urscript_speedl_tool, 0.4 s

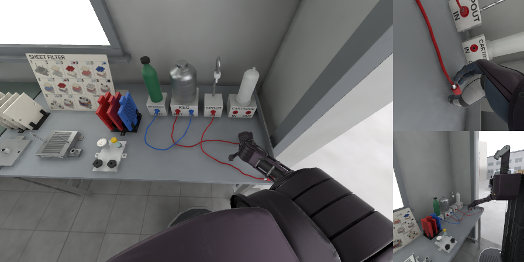R 246 650 362, 44 88 17, -14 -12 98, 31, tips 11 17 104, 20 61 105, 5 61 105, -8 34 55, -18 32 50. Base. Head -22 56. Camera 1485, 0 83 56, 100 0 0

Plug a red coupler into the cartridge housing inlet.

speedl(in_tool([-0.006, -0.001, 0.003, 0.00, 0.00, 0.00]), a=5)
rq_move(193)
set_thumb([-0.002, 0.015, 0.000])
set_index([0.000, -0.018, 0.000])
set_middle([0.002, -0.017, 0.000])
set_ring([0.000, 0.000, 0.000])
set_little([0.000, 0.000, 0.000])
set_base([0.000, 0.000, 0.000])
set_head([0.00, 0.00])
